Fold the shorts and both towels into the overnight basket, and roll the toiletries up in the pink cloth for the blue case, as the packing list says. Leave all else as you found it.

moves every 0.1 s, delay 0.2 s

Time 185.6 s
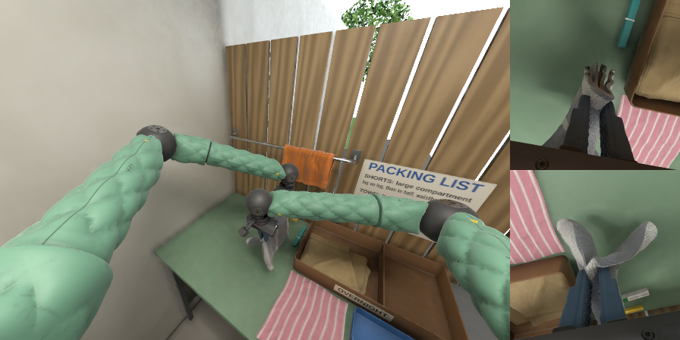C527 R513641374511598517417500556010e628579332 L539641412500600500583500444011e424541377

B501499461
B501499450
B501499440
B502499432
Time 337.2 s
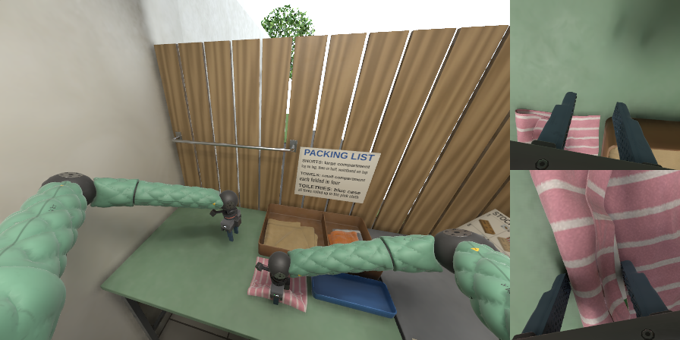C527 R527703353501600505524495597055e638596322 L477670402507600497538500592040e366570354

R501498499500500500497
hold
R500499499500500500497
hold
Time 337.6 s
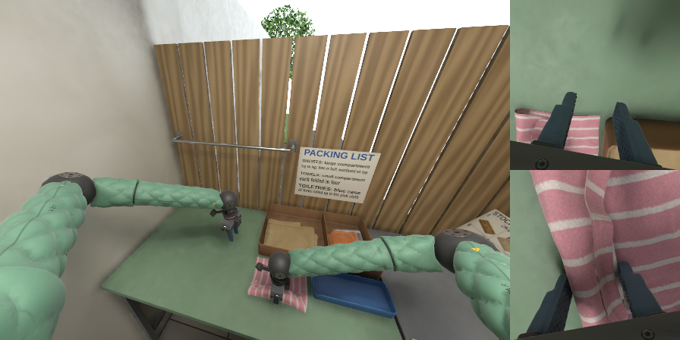C527 R527702353501600505524495597049e638596322 L477670402507600497538500592040e366570354

hold
hold
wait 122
R501499498499500501497
R501498498495500501508
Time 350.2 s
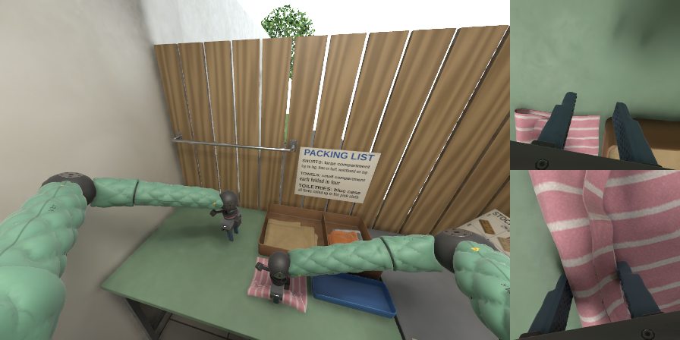C527 R527702353502600505524495597047e638596323 L477670402507600497538500592040e366570354

R500497498492500502500
R500496498491500503500e496499503
R500496498489501503500
R500496498488501503500
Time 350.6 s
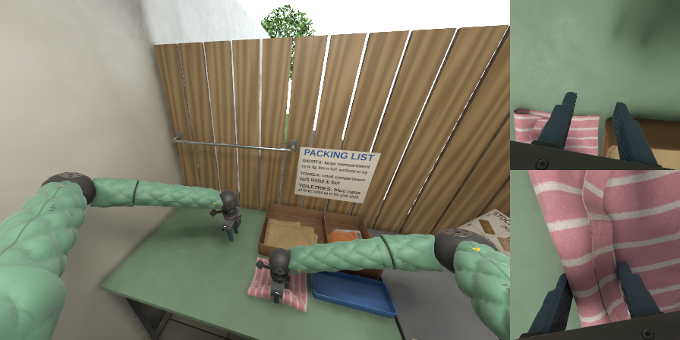C527 R527702353499600497524503597047e638596322 L477670402507600497538500592040e366570354

R500495497487500504500
R501495497487500504500
R500495498486500504500
R500495498485500504500
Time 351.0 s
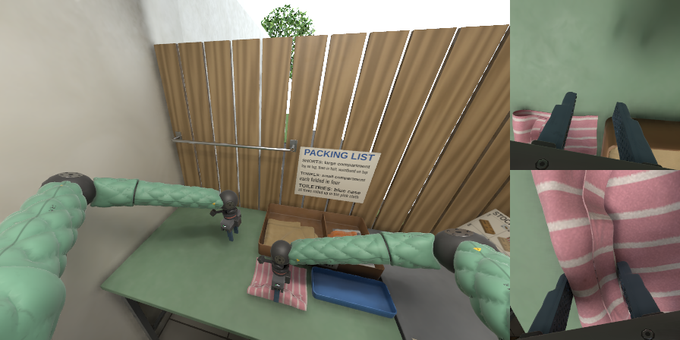C527 R527701352495598479524522595047e638596322 L477670402507600497538500592040e366570353

R500496498485500504500
R500495499485500504500
R501495499485500504500
R501496498485500504500
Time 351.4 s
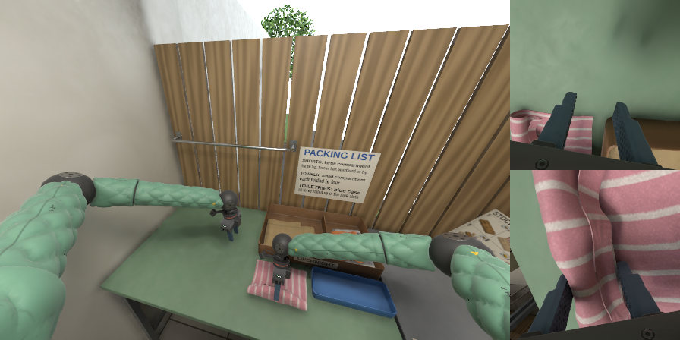C527 R527699352489590458522543587047e637599322 L477670402507600497538500592040e366570353

R501496498485500504500
R501496499486500503500
R500496499486500503500
R500497499487500503500
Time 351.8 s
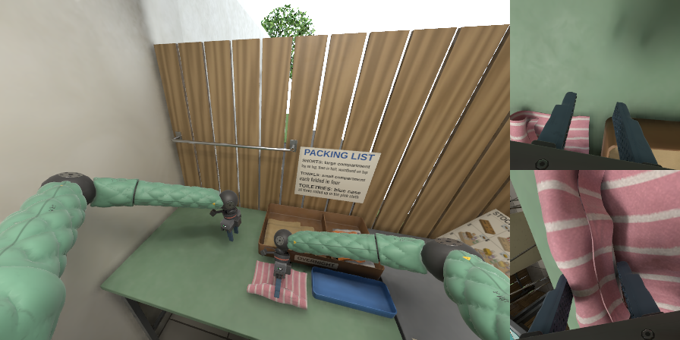C527 R527698352484578439519563576047e634604322 L477670402507600497538500592040e366570353

R501497499488500503500
R501497499489500503500
R501497499490500503500
R500497499491500503500
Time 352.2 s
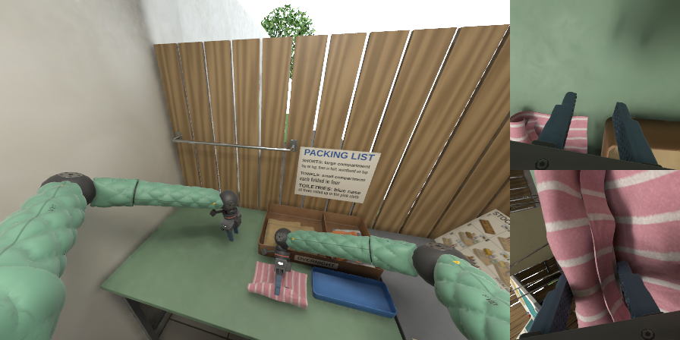C527 R527697352481564426516577562047e630609322 L477670402507600497538500592040e366570353

R500498499494500502500
hold
hold
hold
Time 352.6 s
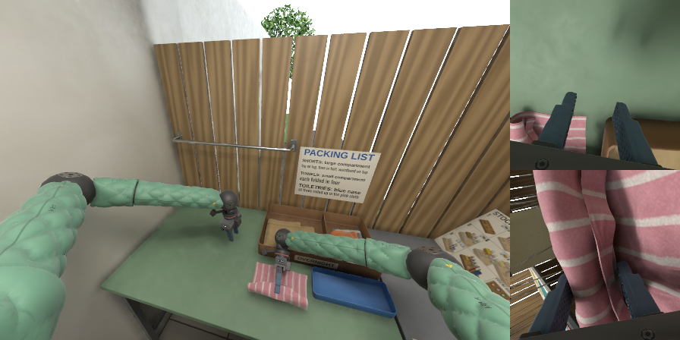C527 R527697352479555419513584553047e627613322 L477670402507600497538500592040e366570353

hold
hold
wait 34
R501499498503500499500
R501500497507499498500e499493504
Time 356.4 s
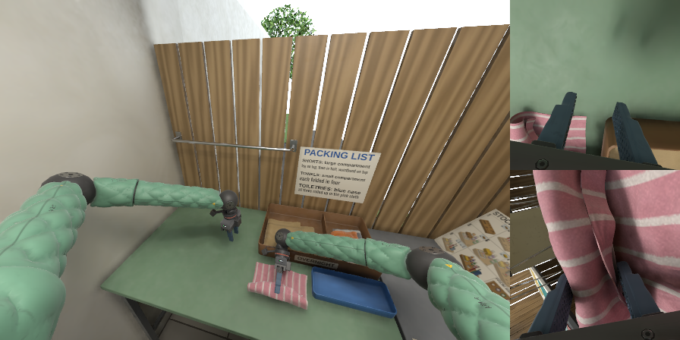C527 R527697352479555419514583553047e627613322 L477670402507600497538500592040e366570353

R501500497509499497500
R500499497510500497500
R500499497511500497500
R500500496513500497500
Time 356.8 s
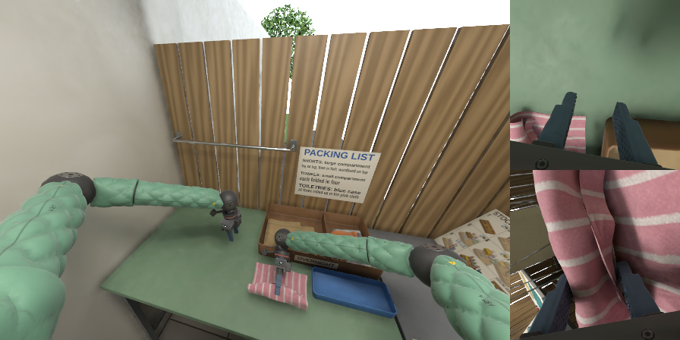C527 R527697351481562424515578560047e629610322 L477670402507600497538500592040e366570353

R500501496513500497500
R500501496514500497500
R499501496514500496500
R500501496514500496500
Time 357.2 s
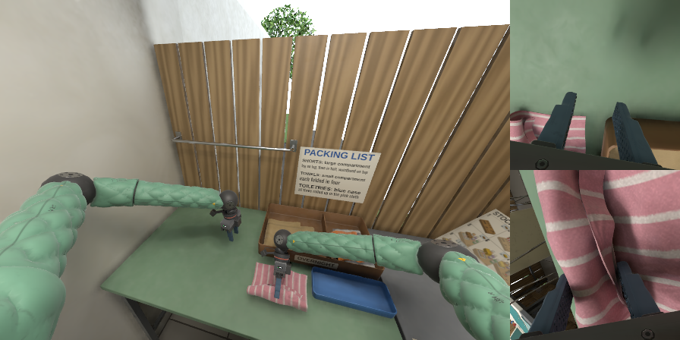C527 R527698350484575436519566573047e633606322 L477670402507600497538500592040e366570353

R500501497514500497500
R500500497515500497500
R500501497515500496500
R500501497514500496500e499491504
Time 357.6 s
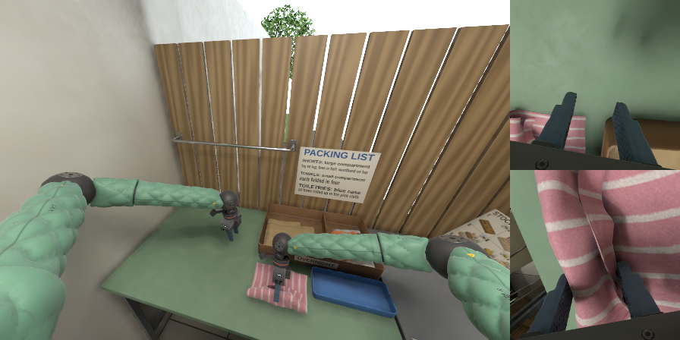C527 R526699349489588453522548585047e636601322 L477670402507600497538500592040e366570353

R500501497513500497500
R500502497513500497500
R500502497514500497500
R500501498513500497500
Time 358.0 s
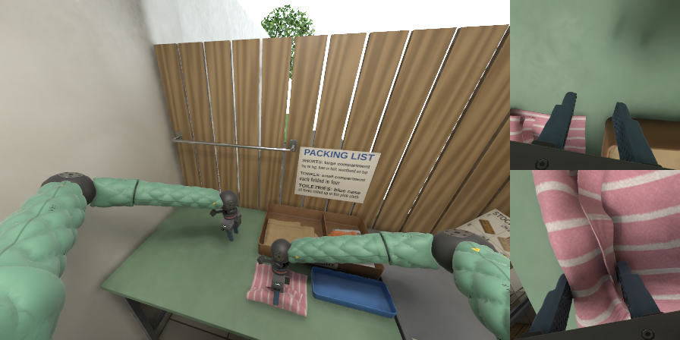C527 R526700349494596473524528593047e638596322 L477670402507600497538500592040e366570354

R501501498511500497500
R501501498510500497500
R500501497510500497500
R500501498508500498500e495499504
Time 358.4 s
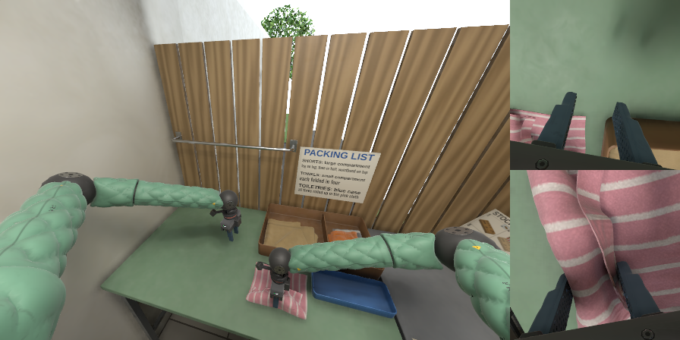C527 R526701348498600491525509597047e638595323 L477670402507600497538500592040e366570354

R500500498505500499500
R501499499
R501499499
hold
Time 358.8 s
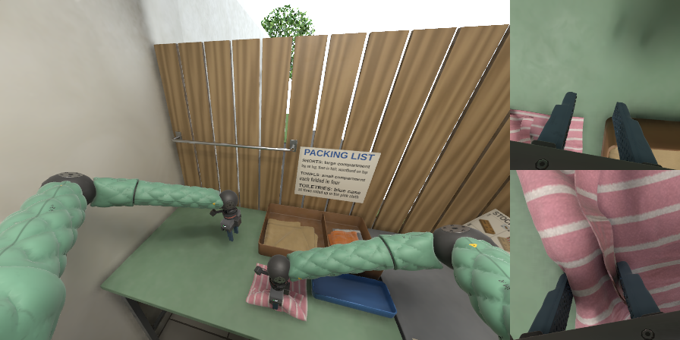C527 R526702348501600503525497597047e637594324 L477670402507600497538500592040e366570354

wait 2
R500498498
R500496496
R500496495
R499496494
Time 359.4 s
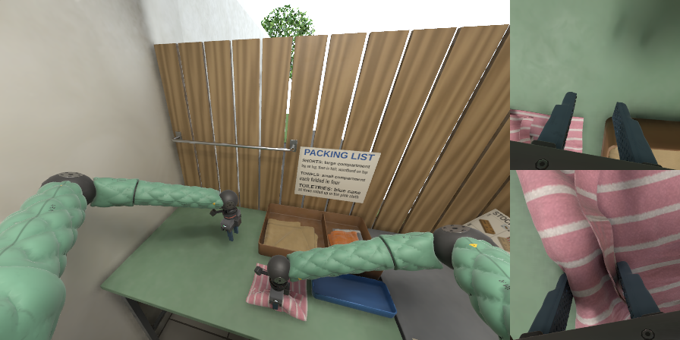C527 R526702348501600503525497597047e637594324 L477670402507600497538500592040e366570354

R499498493
R499498492
R499499492
R499499493
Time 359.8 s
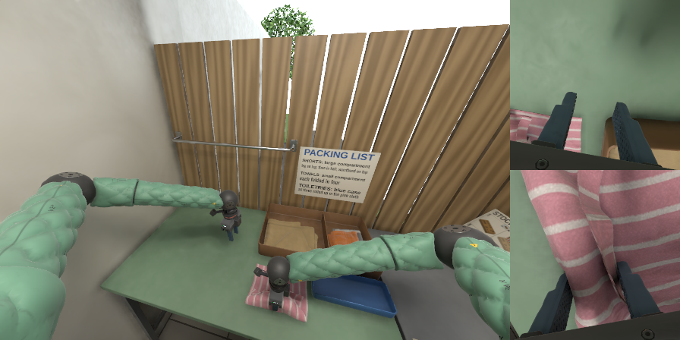C527 R525701346501600503525497597047e638594324 L477670402507600497538500592040e366570354

R499499494
R499498494
R499499493
R499500493
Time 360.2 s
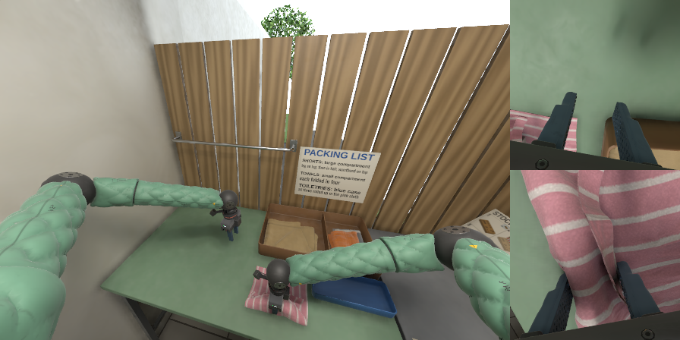C527 R525701343501600503525497597047e638594323 L477670402507600497538500592040e366570354

R499501494
R499501495
R500501496
hold
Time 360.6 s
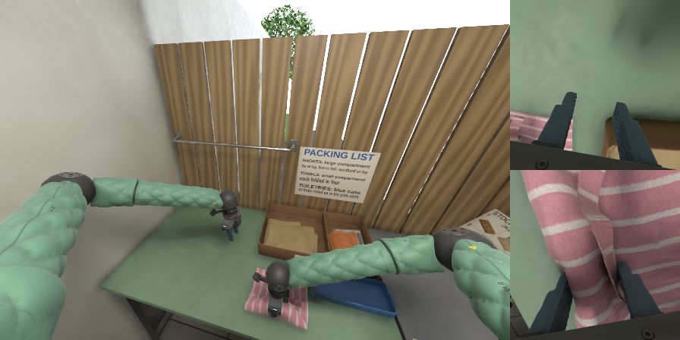C527 R524701341501600503525497597047e638595323 L477670402507600497538500592040e366570354

hold
hold
R501499499501500500500 L508501495499499500496
L515503492498498500491
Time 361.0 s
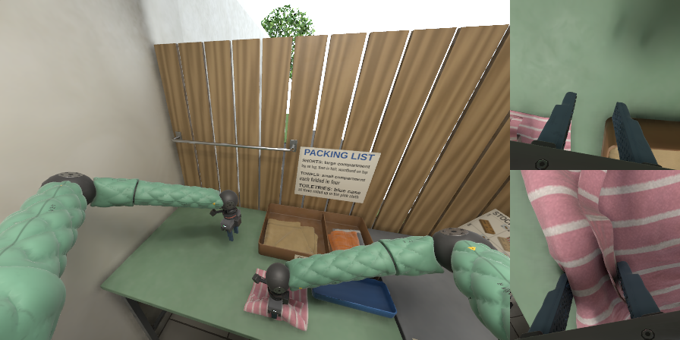C527 R524702341501600503525497597047e637596323 L477670402507600497538500592040e366570354

L519504490497498500500
L520505489496498499494
L522506487495498499500
L523507486495498499494e522508513
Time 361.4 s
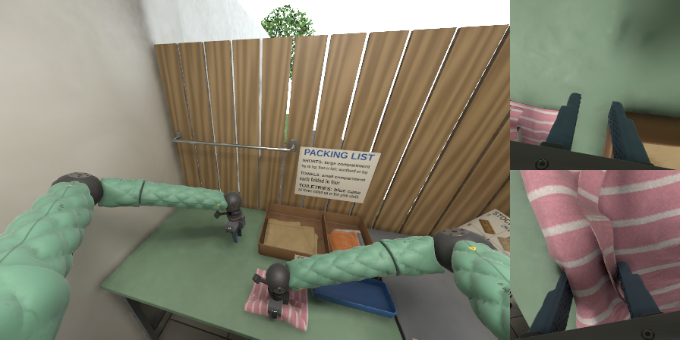C527 R524702341501600504525496597047e638596323 L483671399507600493536504593025e369572356

L525507486495497499500
L527508485495497499493
L528510483495497499500
R500499499 L528511482494497499497
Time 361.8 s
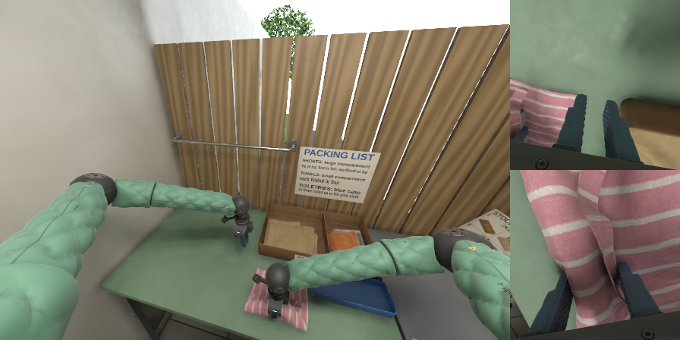C527 R524702341501600504525496597047e637596323 L493675394509599486532510594012e376575360

L528511481494497499500
L528511480495497500500
L528512479495498500500e527515510
L528511479495498500500e526514509
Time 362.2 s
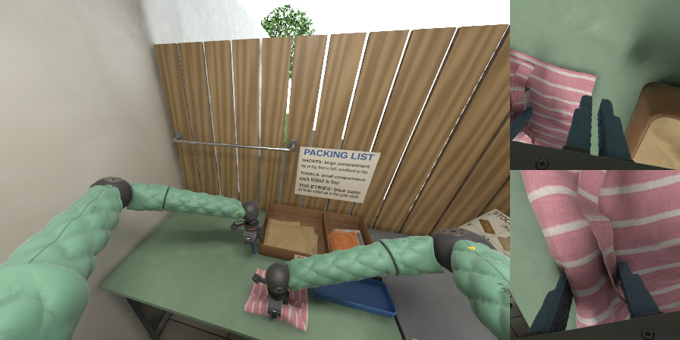C527 R524702341501600504525496597047e637596323 L505680386511597478529518594008e385580364

L527512478495498500500e526516508
R500498499 L525513478495498500491e524517506
L523514479495498500500e524518505
L521514482496498500500e522518504
